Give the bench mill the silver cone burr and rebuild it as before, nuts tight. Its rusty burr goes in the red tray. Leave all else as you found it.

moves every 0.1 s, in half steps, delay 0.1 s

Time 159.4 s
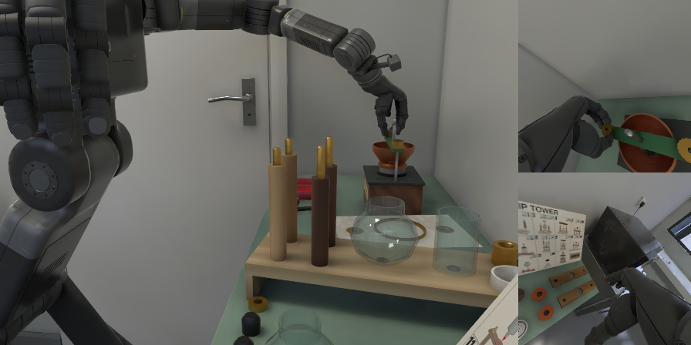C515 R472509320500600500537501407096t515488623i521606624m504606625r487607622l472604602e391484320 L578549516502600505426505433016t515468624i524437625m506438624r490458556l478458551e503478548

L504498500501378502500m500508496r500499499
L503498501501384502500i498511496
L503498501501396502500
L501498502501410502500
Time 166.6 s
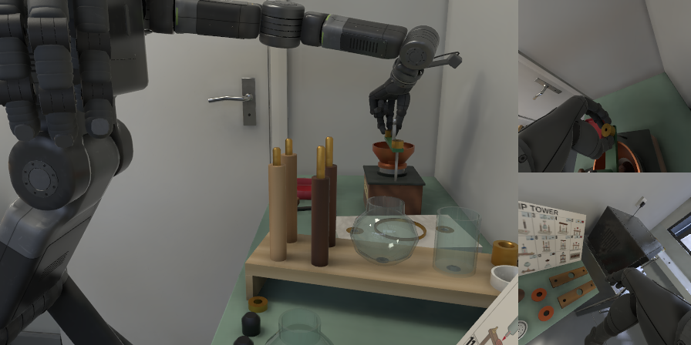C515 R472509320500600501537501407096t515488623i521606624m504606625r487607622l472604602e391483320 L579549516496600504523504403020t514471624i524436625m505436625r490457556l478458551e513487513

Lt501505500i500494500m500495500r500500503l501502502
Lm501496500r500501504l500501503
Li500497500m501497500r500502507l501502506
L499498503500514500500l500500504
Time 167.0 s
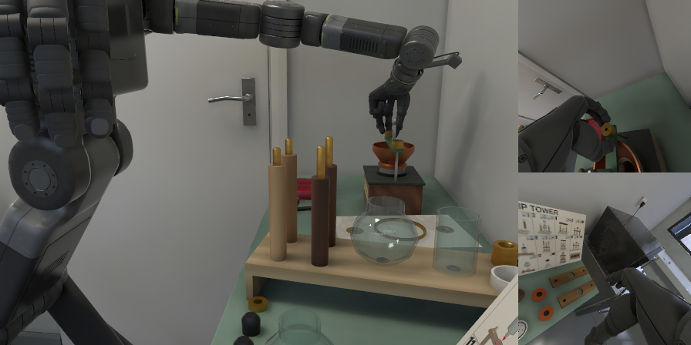C515 R472509319500600501537501407096t515488623i521606624m504606625r487607622l472604602e391484320 L578549515496600504523504403030t515476624i524430625m506431625r490459560l478460554e513487513

L499498503500540500500r500500504l500501502
L499498503500568500500r500500502l500500502e491468593
L496498502500590500500r500500502
L495498503500604500500r500500502
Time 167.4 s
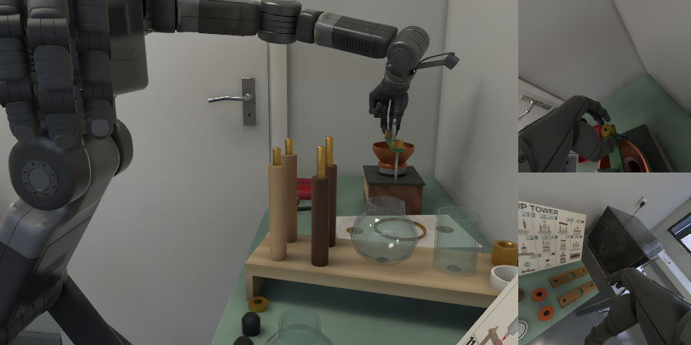C515 R472509320500600501537501407096t515488623i521606624m504606625r487607622l472604602e391483320 L579549516497600506485505401031t515476624i524430625m506431625r490459564l478460558e511482528

L494498501498616501500r500500502l500500501
L496498500498622501500e451474616
L496498500498624501500
L496498502498622501500l501500501e439484600
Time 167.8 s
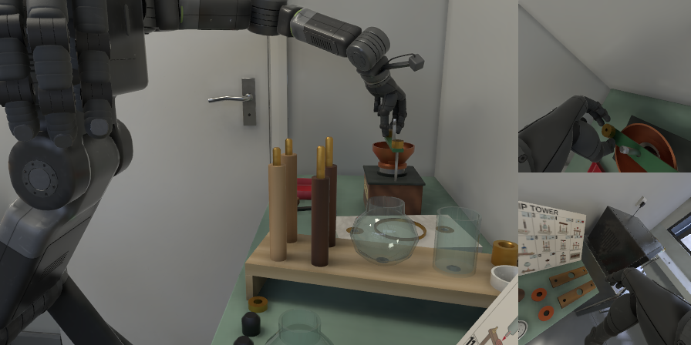C515 R472509320500600501537501407096t515488623i521606624m504606625r487607622l472604602e391484320 L578549516501600506421504439031t515476624i524430625m506431625r490459566l478460559e502477550

L497498504497620499500
L499498503497612499500l501501501e449488566
L499500503497596499500
Re500498500 L501498502497576499500e480486523
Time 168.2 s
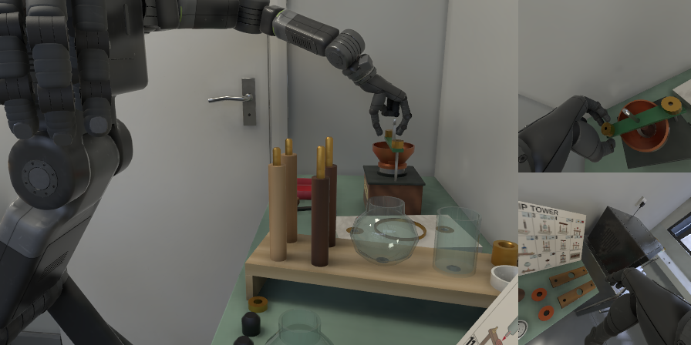C515 R472509320500600501537501407096t515488623i521606624m504606625r487607622l472604602e391483320 L578549516504600503400504508031t515476624i524430625m506431625r490459566l479461560e493475563

L501500502498566501500
L504498503500562500500
L504496503499560498500
L502498504499560498500e497540504
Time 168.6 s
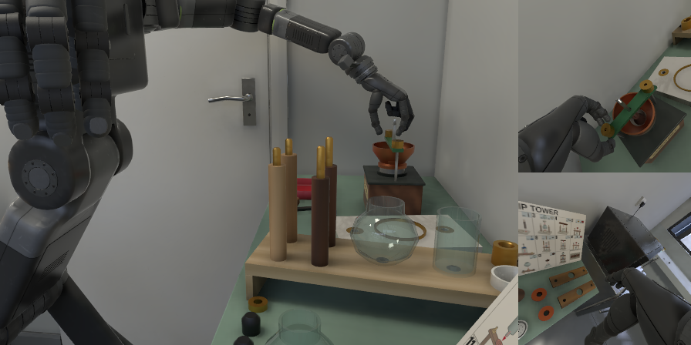C515 R472509320500600501537501407096t515488623i521606624m504606625r487607622l472604602e391483320 L578549516505600501412504548031t515476624i524430625m506431625r490459566l479461560e491476565

L501500502499560498500e498558501
L499500503500564500500e504566489
L501500502500574500500e519568471
L502496504500588500500e535562443
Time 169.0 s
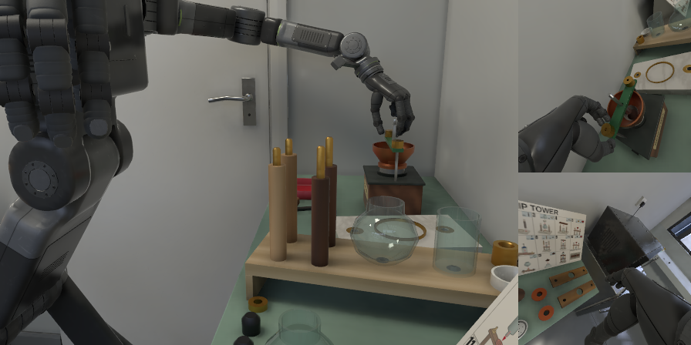C515 R472508320500600500537500407096t515488623i521606624m504606625r487607622l472604602e391483320 L578549516505600499439504579031t515476624i524430625m506431625r490459566l479461560e492487563

L500502500500594500500
L500500500500588500500
L500498500500568500500t500496500i500505500m500505500
L500498500500540500500
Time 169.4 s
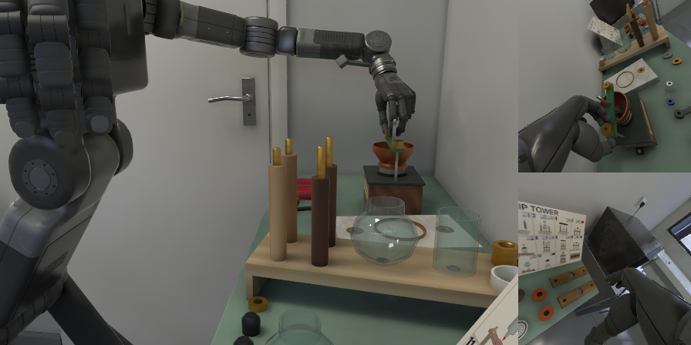C515 R472509320500600500537501407096t515488623i521606624m504606625r487607622l472604602e391483320 L578549516503600496490505599029t515475624i524431625m506431625r490459566l479461560e502493546

L498496501500518500500i500505500m500505500
Lt500497501i500505500m500505500
hold
Lt500497500m500501500
